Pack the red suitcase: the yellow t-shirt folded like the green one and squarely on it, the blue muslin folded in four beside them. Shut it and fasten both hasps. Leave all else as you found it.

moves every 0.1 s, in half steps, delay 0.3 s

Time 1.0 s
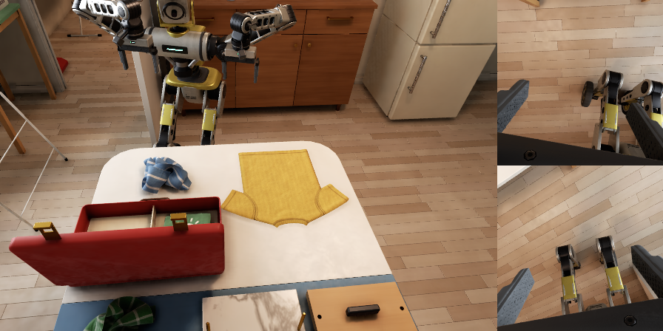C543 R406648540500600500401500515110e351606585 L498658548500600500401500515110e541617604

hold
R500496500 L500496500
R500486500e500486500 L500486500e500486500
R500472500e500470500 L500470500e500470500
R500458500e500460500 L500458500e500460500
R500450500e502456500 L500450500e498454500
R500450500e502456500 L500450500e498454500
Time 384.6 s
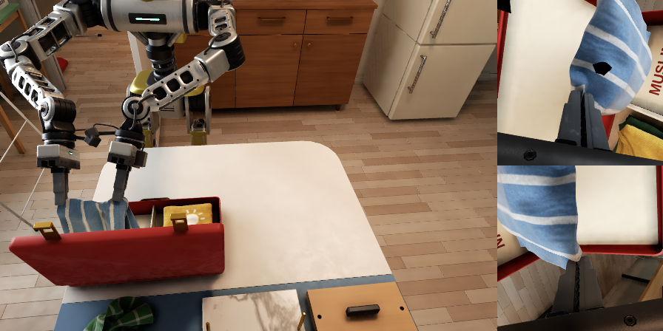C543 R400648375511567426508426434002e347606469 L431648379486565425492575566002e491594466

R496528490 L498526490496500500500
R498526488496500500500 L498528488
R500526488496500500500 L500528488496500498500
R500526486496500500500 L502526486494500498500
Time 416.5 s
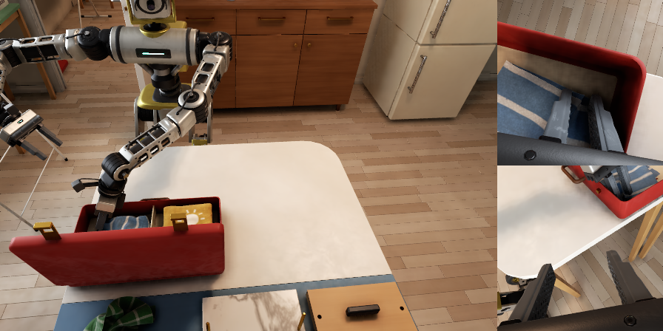C543 R358668445572567480473500404059e296629525 L398702402462590478482516597020e465639469

hold
L500500500500500500497
hold
L500500500500500500497
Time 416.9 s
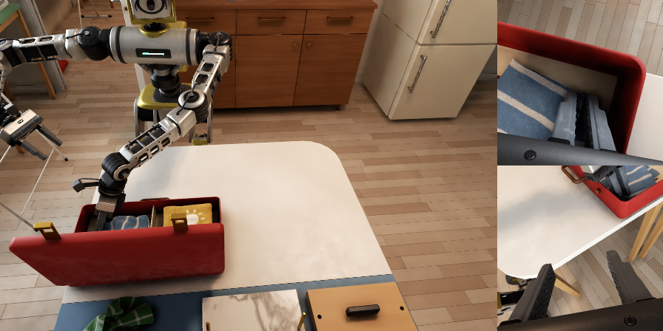C543 R358669445572567480473500404059e296629525 L398702402462590478481516597010e465639469

hold
hold
hold
hold
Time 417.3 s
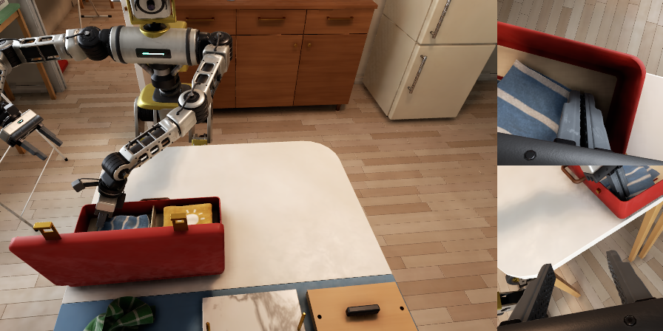C543 R358669445572567480473500404059e296629525 L398702402462590477481516597004e465639469

L500500500500500500504
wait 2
L502484498
L506468496
L508458494502500498500e508470494
L510454494
L512448492
L514446492500500498500
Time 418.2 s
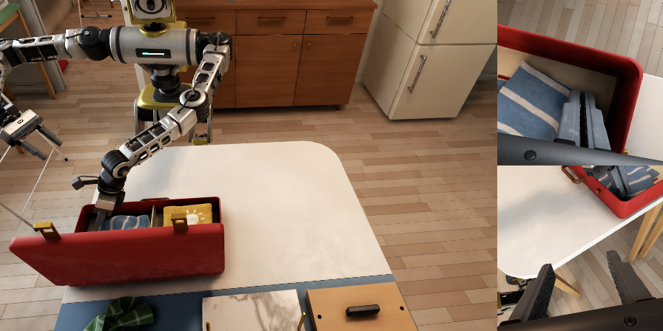C543 R358669445572567480473500404059e296629525 L400697401462590478481516597004e466636468

L516444489498500498500
L518440487498500498500
L520438489498498498500
L520438489498498496500
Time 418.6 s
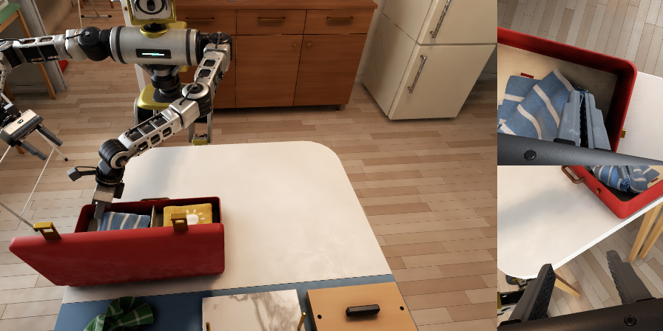C543 R358668445572567480473500404059e296629525 L402686400464590478482516597004e469629466

L516438493
L514436496498500498504e508460498
L514436498498500498500e506458498
L512438500500500496500
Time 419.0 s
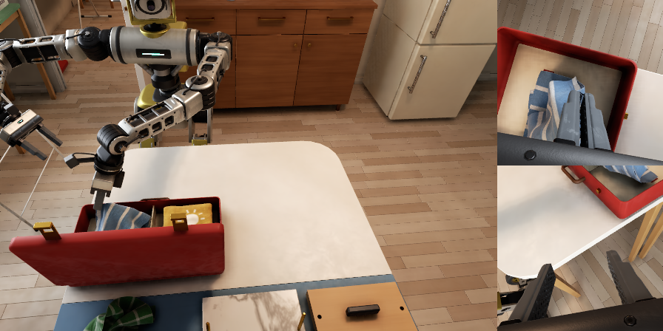C543 R358669445572567480473500404059e296629525 L407671397466591476481518596004e471622466

L510442502
L508444502500500498500
L508446500500500498500
L506450500
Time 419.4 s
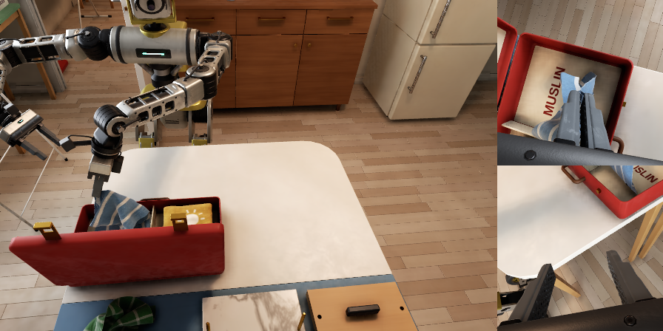C543 R358669445572567480473500404059e296629525 L409659397468591476481519596004e472614466

L504456500500500498500
L504464500
L502478502500500498500
hold
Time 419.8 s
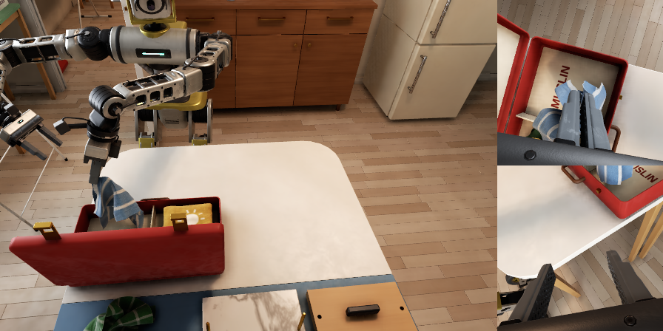C543 R358669445572567480473500404059e296629525 L411648397469592476481519596004e471609467

hold
L500500498
hold
hold
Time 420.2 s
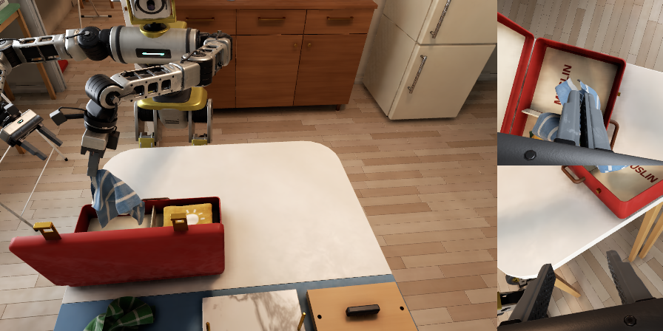C543 R358669445572567480473500404059e296629525 L411644398470592476482519596004e470607468

hold
R500496500 L500496500
R500486500e500484498 L500486500e502482500
R500472500e500468498 L500472500e504466500
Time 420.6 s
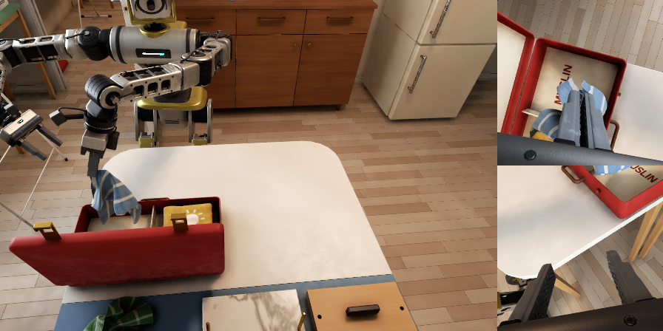C543 R358669445572567480473500404059e296629525 L411644397470592476482519596004e469607468

R500458500e500456498 L500458500e502456500
R500450500e500452498 L500450500e500452502
R500442500e500450498 L500442500e496448502
R500446500e500454498 L500446502e496450502
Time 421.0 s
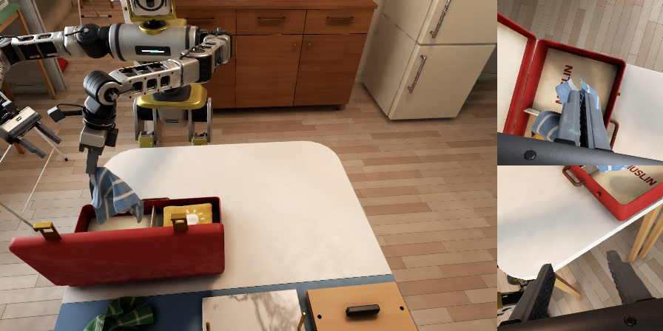C543 R358664445572567480473500404059e296623525 L411639397470592476482520596004e470601468

R500456500e500458498 L500456502e500458500
R500460500e500460498 L500460500e500460500
R500462500e500460498 L500464498e500462500
R500460502e500460498 L500460500e500460500
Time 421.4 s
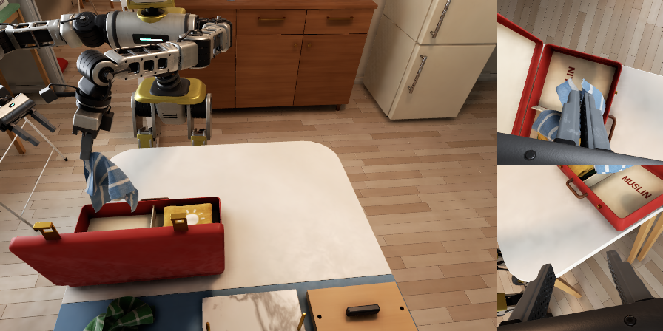C543 R358652445572567480473500404059e296613524 L411627398470592476482519596004e469590468

R500462500e500462498 L500462500e500462500
R500468500e500464498 L500466500e502464498
R500480500e500468498 L500480500e506472498
hold
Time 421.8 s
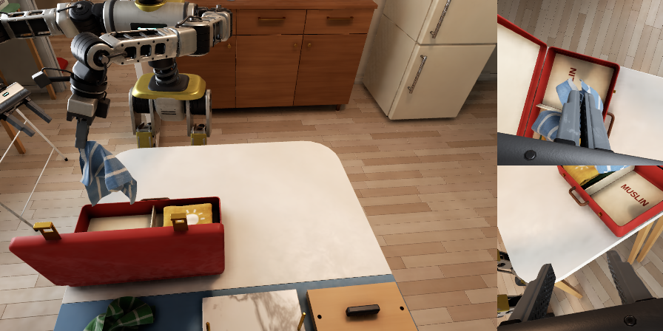C543 R358642445572567480473500404059e296604525 L411617398470592476482519596004e469582468

hold
hold
hold
hold
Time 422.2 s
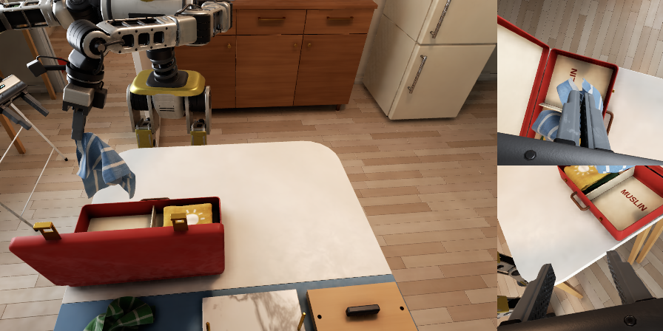C543 R358640445572567480473500404059e296600524 L411615398470592476482519596004e470578468

hold
hold
hold
hold
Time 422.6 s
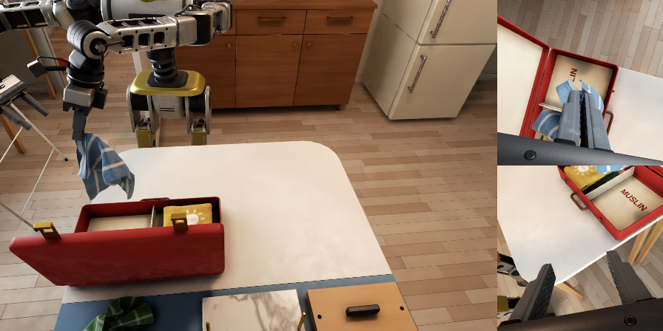C543 R358640445572567480473500404059e296600524 L411615398470592476482519596004e470578468

hold
hold
hold
hold
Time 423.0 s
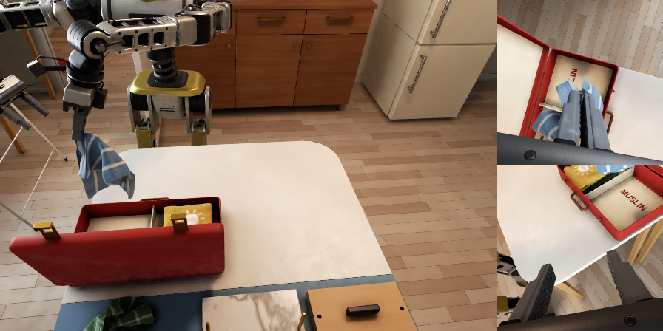C543 R358640445572567480473500404059e296600524 L411615398470592476482519596004e470578468

hold
hold
hold
hold
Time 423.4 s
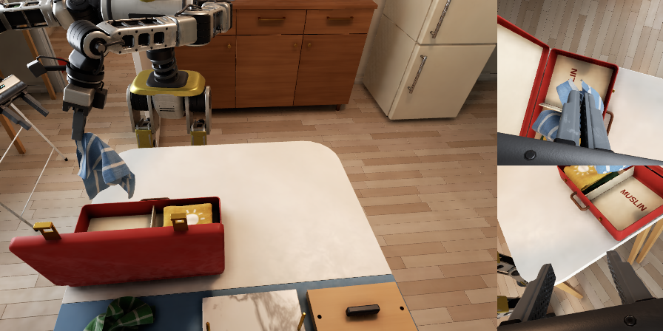C543 R358640445572567480473500404059e296600524 L411615398470592476482519596004e470578468

hold
hold
hold
hold
R502500500500500502500 L500498500
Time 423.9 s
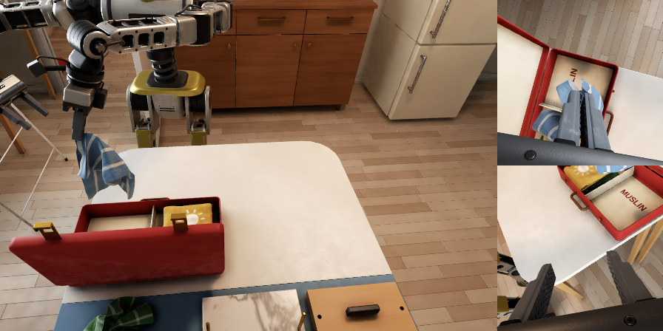C543 R358640445572567480473500404059e296600524 L411615398470592476482519596004e470578468

R502504500494500506500 L502496508500504500500
R504508500486500508500 L503492516500510500500
R506512502482500509500 L505488520500512500500
R508512502482502511500 L505488522500514498500
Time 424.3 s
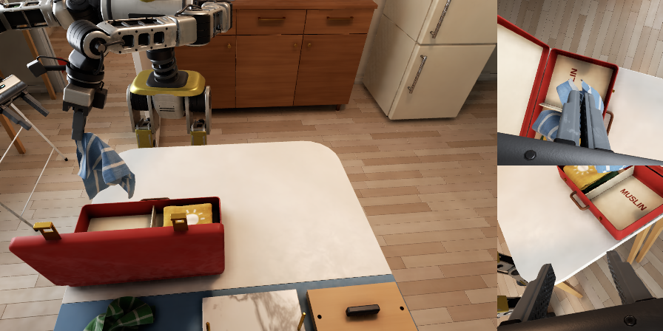C543 R358640445571568479473498404059e296600525 L411615398469592476483519597004e471578468

R508514502482502513500 L503488522500514498500
R510514502479502515500 L503488522500514500500
R512514502477502515500 L505488524500516500500
R512514500475502515500 L507486526500516498500
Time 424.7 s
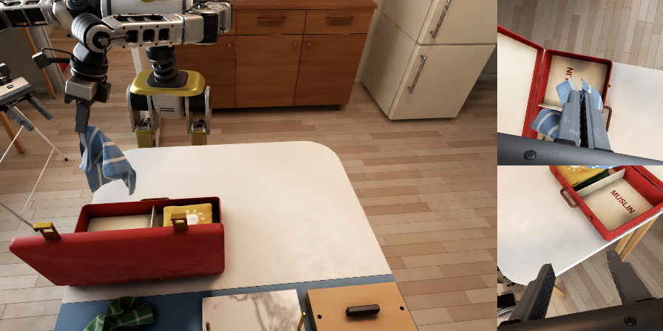C543 R360643445563570467474480406059e295598528 L412612403468592479494520598004e476577468

R514514500475502515500 L505486526500518498500
R516514503475502515500 L505486526498518500500
R518514503473502517500 L505488526500518500500
R518514503473504517500 L507488526500518498500
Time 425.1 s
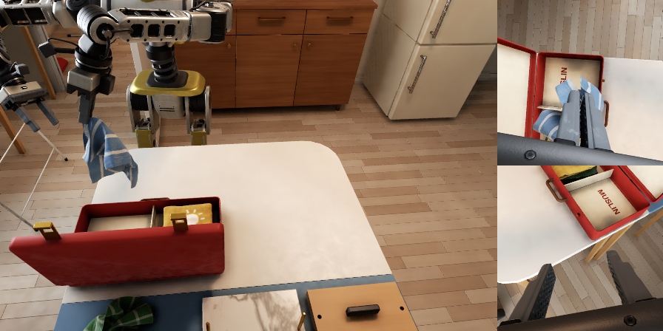C543 R362646446556570455475462411059e295597531 L413609408466593483505520598004e481576468

R520514503471504517500 L505486526500520498500
R522514503471502519500 L505486526500520498500
R524512503469502517500 L505488526500520498500e516492505
R522512503470502513500 L503488526498520498500e516490505
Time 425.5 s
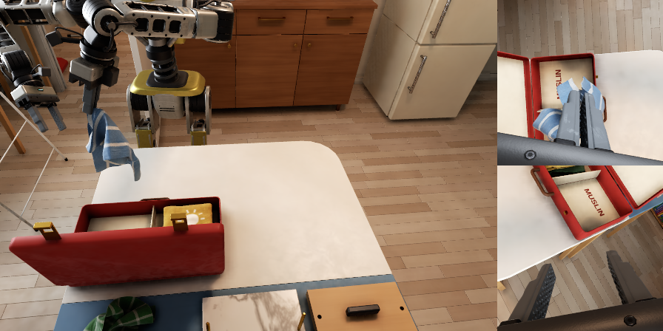C543 R366649446546566440479443421059e295598532 L415606414465593487519521596004e485575468

R524510503468502509500 L503490524498520498500e510494502
R526512503468504505500 L503490522500520498500e506498502
R530512505466504501500 L505490520500518500500e508498500
R536510507464502499500 L505490522500520500500e508498500
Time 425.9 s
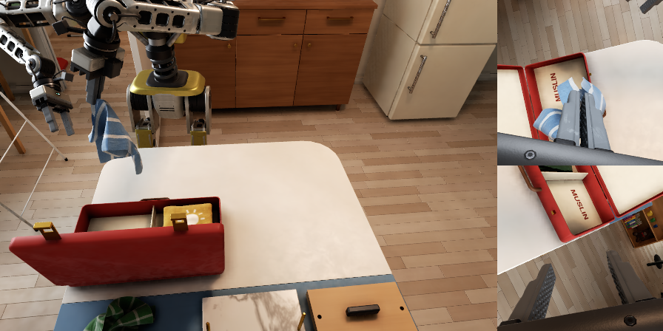C543 R372652447539555426485424436059e295601529 L416604420465593491533521592004e488574469

R540510509462502501500e516568489 L503490522500522498500e506498504
R540510511462502501500 L503490522500522498500
R540508511462502501500 L503490522498520498500
R542506511462502501500 L503490522498520498500
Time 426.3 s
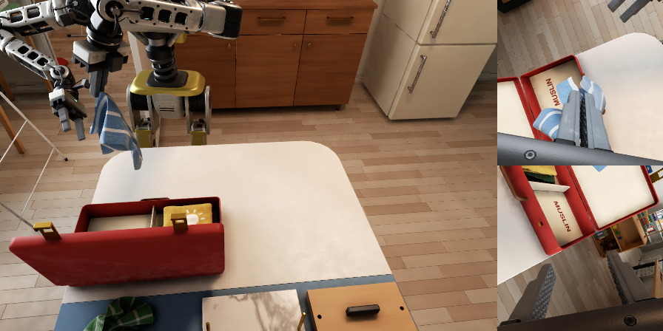C543 R380655449537534414484411458059e298613526 L417602424464593497547521586004e489573469

R544506511464502501500 L503490520500520498500
R542504511464502501500 L503492520500520498500
R540502511466502499500 L503494518500520498500
R536500511466502497500 L503494518500520500500
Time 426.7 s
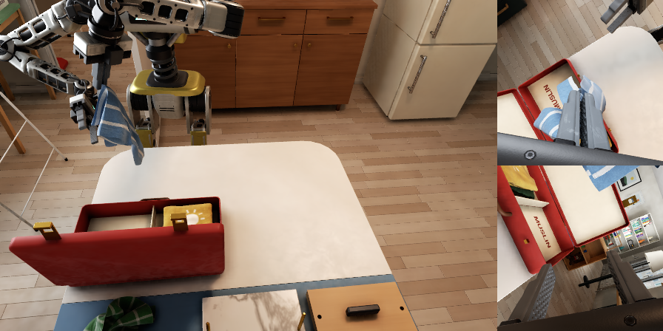C543 R390657452535506407484402488059e304629525 L417599430466594502561521576004e490573469

R534498509468502495500 L501494516500518500500
R534496509470500493500 L501494516500518498500
R532492509470498491500 L502492514498518498500
R530488507472498491500 L502494514498516498500
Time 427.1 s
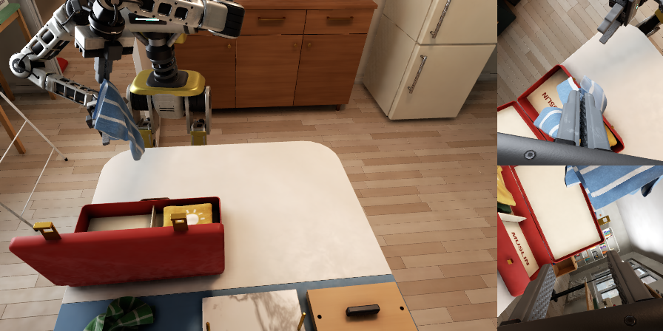C543 R396657454533484407482402510059e313642525 L418598433467594506571521567004e490573469

R530486507474500493500 L502494512500516500500
R528486507474500493500 L502496512500516500500
R526486507476500493500 L502498510500514498500
R524486505478500493500e531516479 L502498510500514498500
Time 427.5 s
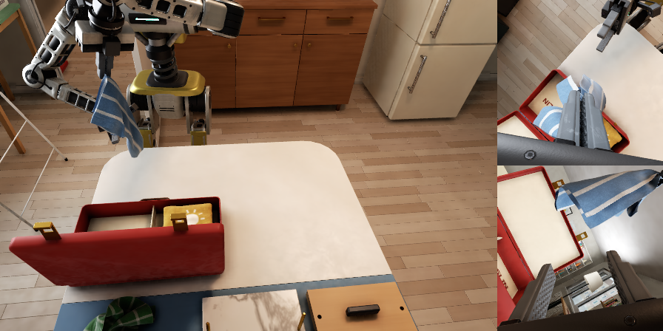C543 R404654456532461414475409532059e321649523 L418596436469594510580521556003e490572469

R522486505480500493500 L500496510500512500500
R520486505480500493500 L500496508498512500500
R514490502486498496500
R506496500 L500498502500504500500
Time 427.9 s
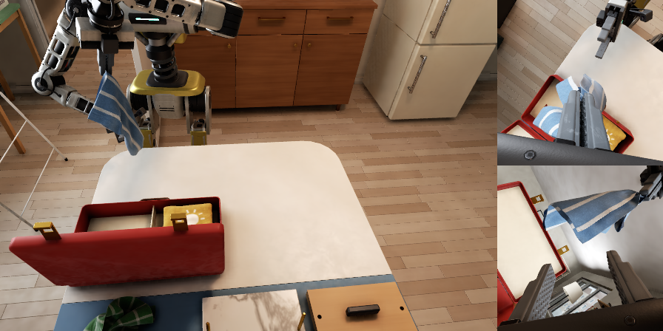C543 R409651457530445422470417547059e328654519 L419596438470595513585520548003e489572469

hold
hold
hold
hold
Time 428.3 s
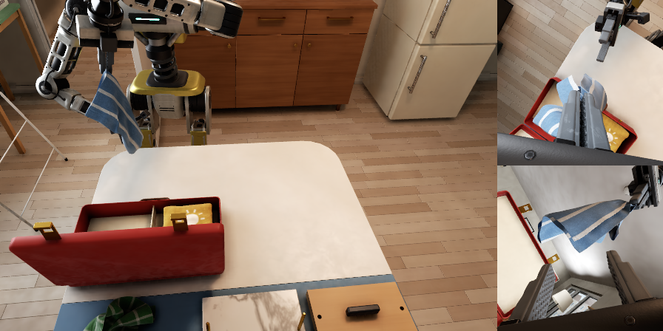C543 R410650457530442424469419550059e330655518 L418596439471595513587520545003e489572469

hold
hold
hold
hold
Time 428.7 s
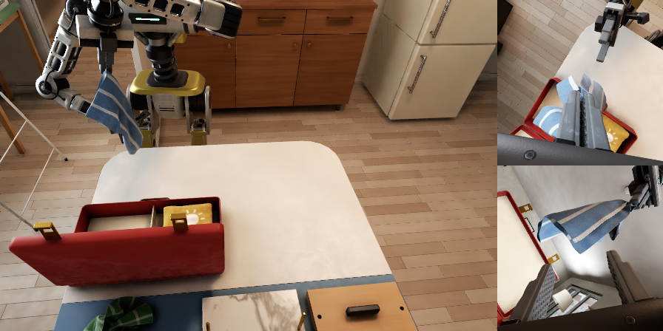C543 R410650457530442424469419550059e330655518 L418596439471595513587520545003e489572469

hold
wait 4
R508496496498504500500
R514492492496508500495
R520488491494510500500
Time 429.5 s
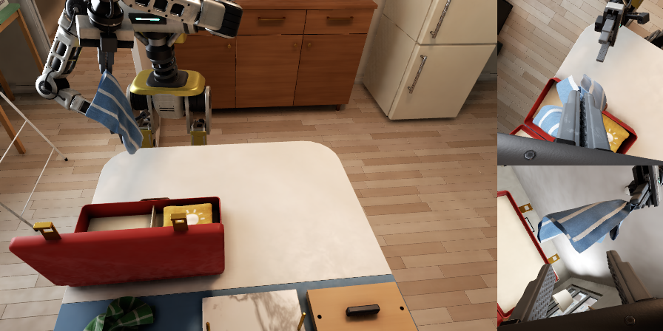C543 R410650457530442424469419550059e330655518 L419596439471595513587520545003e489572469

R520486489492512500491
R521484485492512500500
R521480481492512500496
R519478479492514500500
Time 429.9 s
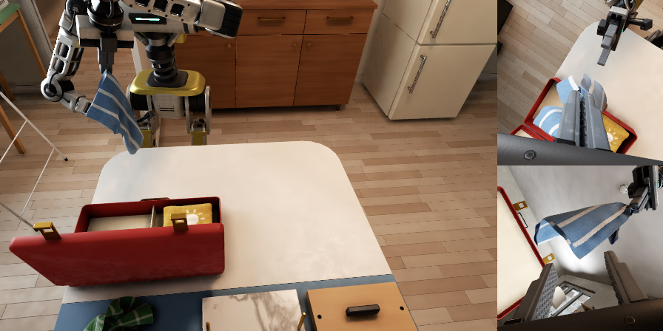C543 R414648455524438425473422556050e336658517 L419596439471595513587520545003e489572469

R515478476494514500500
R511476474496508500500
R509476474498504500497
R507476472
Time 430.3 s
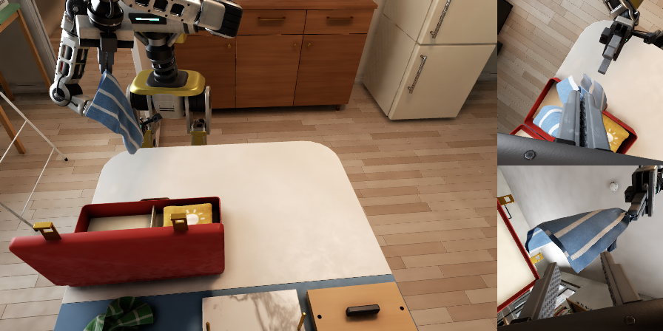C543 R418644451516434427479425563046e344660514 L419596439471595513587520545003e489572469

R507474472
R505476474
R505480478
R502488488
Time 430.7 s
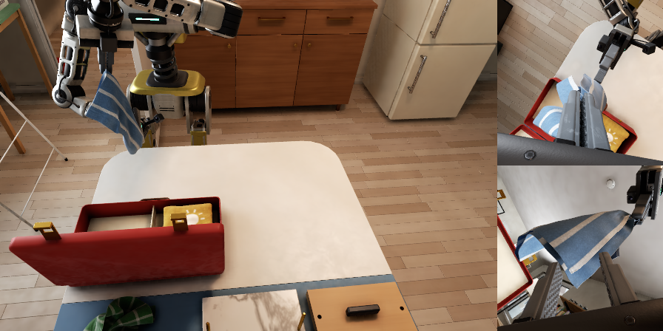C543 R420638445515433427480426564043e346659511 L419596439471595513587520545003e489572469

hold
hold
R500500500500500500460
R500500500500500500460
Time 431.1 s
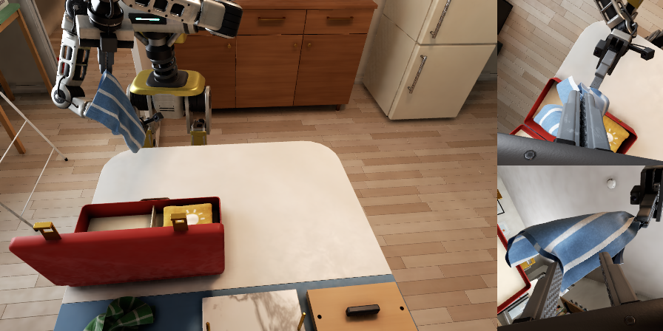C543 R420635442515433427480426564043e347659509 L419596439471595513587520545003e489572469

R500500500500500500461
hold
hold
hold
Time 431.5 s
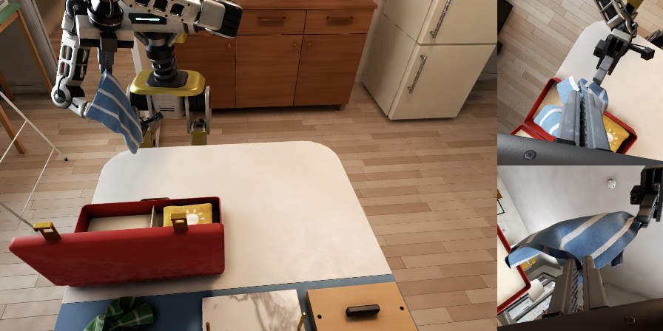C543 R420635442515433427480426564001e347659509 L419596439471595513587520545003e489572469

hold
hold
hold
hold
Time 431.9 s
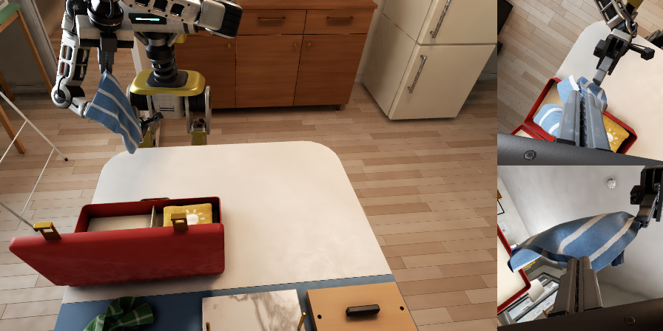C543 R420635442515433427480426564001e347659509 L419596439471595513587520545003e489572469

hold
hold
hold
hold
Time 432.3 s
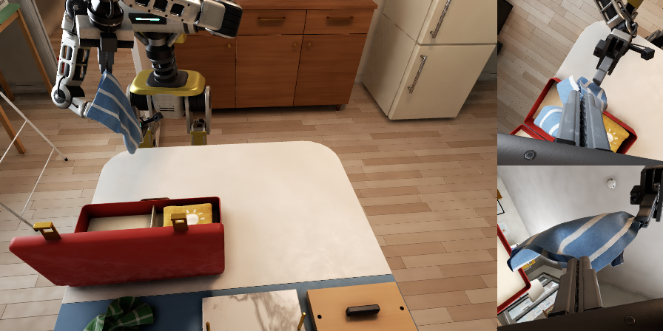C543 R420635442515433427480426564001e347659509 L419596439471595513587520545003e489572469

hold
R498504510496500500512 L502496500498498502500
R495508520490500498530 L502490500498498504500e510492504
R495510524488502498500 L502484500496498508500e514492504
R495508524486502498509 L500484500496498508500e516496505
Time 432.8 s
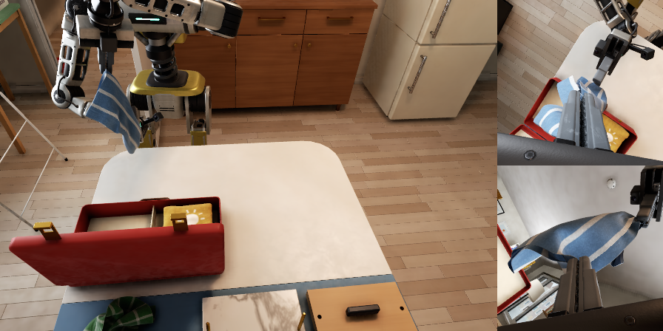C543 R420635443515432428480426565003e347659509 L419595439470595512586521546003e489572469

R495506518484502495500 L502482500496498510500
R498504508484502495500 L502480500496498510500
R500500502482502495500 L502482500496496510500
R500498500480504495500 L502480500496496512500
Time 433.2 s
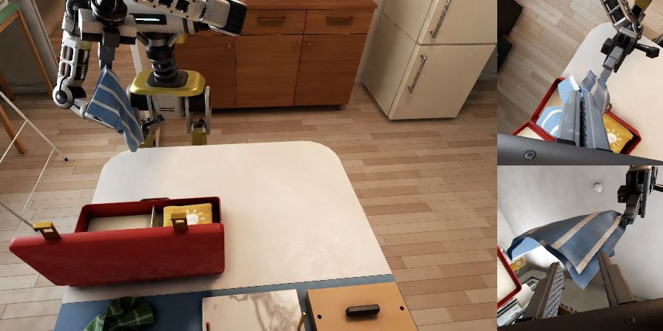C543 R419637447512425435479434572040e348660509 L419592439464593509584528546003e493571470

R500496498480504495500 L502480502496498512500
R500494496480502495504 L502480500496498510500
R500492496482502495500 L500480500494496510500
R500490496482504495500 L500480500494496510500
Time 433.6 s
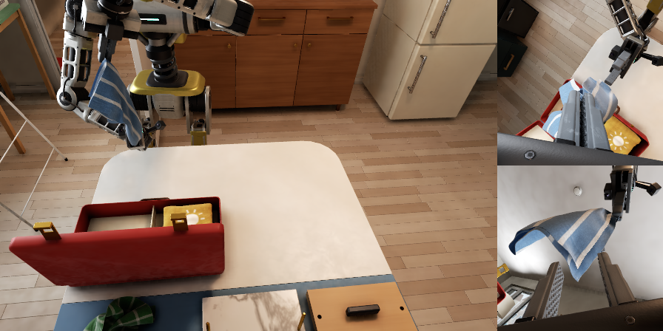C543 R419637447508416446478446581040e353659506 L420588439457590505580536547003e497571471

R500490494484502497500 L502482500496498510500
R500490492484502497500 L502484500496498510500
R500490492486502496500 L500486500496498508500
R502488494488502498500 L502488500498498506500
